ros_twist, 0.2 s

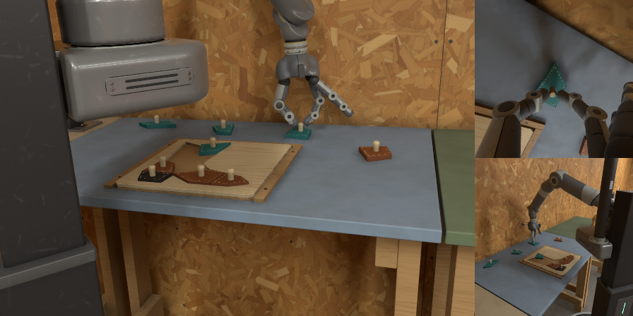R 643 320 46, 5 -3 -100, 87 -48 6, 13, tips 0 -21 175, 30 123 158, 0 16 177, -30 122 159. Base. Camera -173 -687 366, 49 81 -31, 85 -53 -5

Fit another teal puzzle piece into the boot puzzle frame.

twist: {linear: {x: -0.001, y: -0.002, z: -0.030}, angular: {x: 0.00, y: 0.00, z: 0.00}}
gripper: {position: 0.000}
thumb: {thumb_x: 0.000, thumb_y: 0.001, thumb_z: 0.001}
index: {index_x: 0.000, index_y: 0.013, index_z: -0.013}
middle: {middle_x: 0.000, middle_y: 0.005, middle_z: 0.002}
ring: {ring_x: 0.000, ring_y: 0.003, ring_z: -0.003}
cmd_vel: {linear: {x: 0.000, y: 0.000}, angular: {z: 0.00}}
